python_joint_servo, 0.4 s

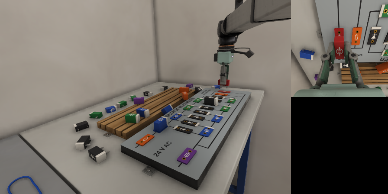R joints 62 86 230 230 0 -86 117, 478 -812 73, 1 0 -100, -1 100 0, 19. Torso joints 702. Base. Camera 279 -12 256, 63 -72 -30, -77 -63 -9
arm.servo_j([1.088, 1.500, 0.230, 0.230, 0.006, -1.497, 2.045])
arm.gripper.move(0.019)
torso.move(0.702)
base.move(0.000, 0.000, 0.000)

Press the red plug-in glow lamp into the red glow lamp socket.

arm.servo_j([1.090, 1.487, 0.231, 0.231, 0.001, -1.488, 2.047])
arm.gripper.move(0.000)
